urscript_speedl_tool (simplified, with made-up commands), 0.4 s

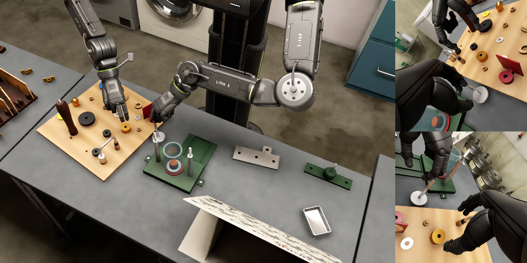R -224 866 715, 3 100 1, 29 0 -96, 58, tips 13 4 105, 20 75 106, 6 75 105, -8 34 56, -18 33 50. L -91 878 698, 0 100 0, 92 0 40, 23, tips 13 -21 104, 19 -58 105, 6 -56 105, -8 -34 56, -18 -33 50. Base. Camera 985, 2 81 59, 100 -2 0

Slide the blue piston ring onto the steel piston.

right: speedl(in_tool([-0.004, -0.027, 0.007, 0.01, 0.05, -0.09]), a=5)
right: rq_move(70)
right: set_thumb([0.000, 0.000, 0.000])
right: set_index([0.000, 0.000, 0.000])
right: set_middle([0.000, 0.000, 0.000])
right: set_ring([0.000, 0.000, 0.000])
right: set_little([0.000, 0.000, 0.000])
left: speedl(in_tool([-0.008, 0.004, -0.021, 0.00, 0.00, 0.00]), a=5)
left: rq_move(154)
left: set_thumb([0.000, 0.016, -0.001])
left: set_index([0.002, -0.015, 0.000])
left: set_middle([0.000, -0.014, 0.000])
left: set_ring([0.000, 0.000, 0.000])
left: set_little([0.000, 0.000, 0.000])
set_base([0.000, 0.000, 0.000])
